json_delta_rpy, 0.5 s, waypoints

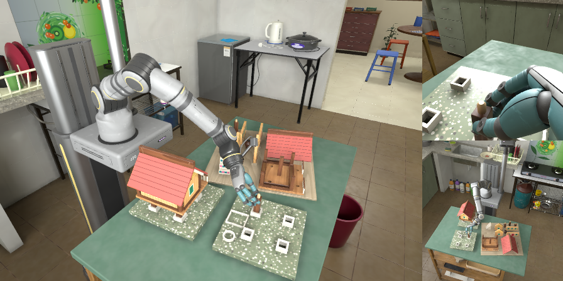R 638 6 81, 69 13 -71, 17 -99 -2, 12, tips 13 27 106, 19 52 107, 4 52 107. Base. Camera 839 -556 641, -46 72 -52, 84 54 -1

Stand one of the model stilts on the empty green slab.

{"arm": {"position": {"x": -0.6, "y": 0.0, "z": -12.3}, "rotation": {"roll": 0.0, "pitch": 0.2, "yaw": -0.1}, "grip": 0.00, "thumb": {"thumb_x": -0.8, "thumb_y": 18.4, "thumb_z": -5.9}, "index": {"index_x": -0.9, "index_y": -9.0, "index_z": -2.5}, "middle": {"middle_x": -0.3, "middle_y": -8.0, "middle_z": -3.3}}, "base": {"forward": 0.1, "left": -0.1, "turn_left": 0.0}}
